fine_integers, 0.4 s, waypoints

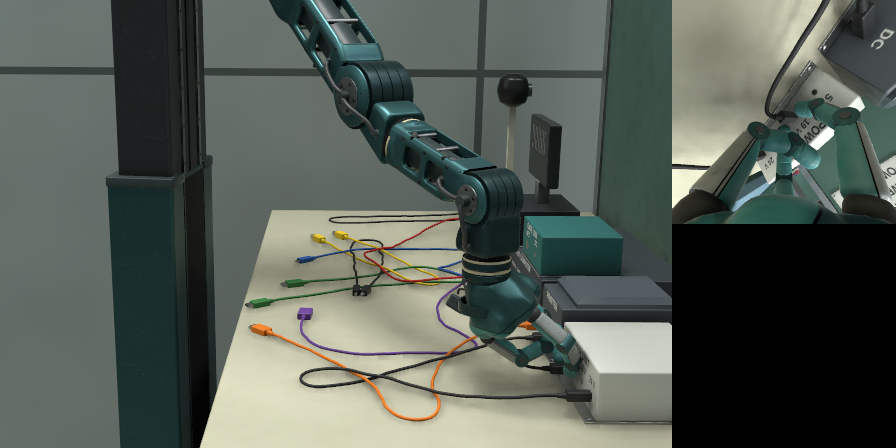R 508 -362 27, 63 16 -76, 74 17 65, 32, tips 0 29 104, 20 11 151, -19 11 150. Base. Camera 392 -1528 480, -14 96 -23, 99 14 1
50750,-36226,2693,16118,20433,7653,3234,0,2865,10382,1984,1146,15096,-1893,1093,15009,0,0,0

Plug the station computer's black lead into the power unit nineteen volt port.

50779,-36188,2700,16127,20440,7649,3242,0,2969,10626,1928,1128,15223,-1852,1075,15277,11,0,6
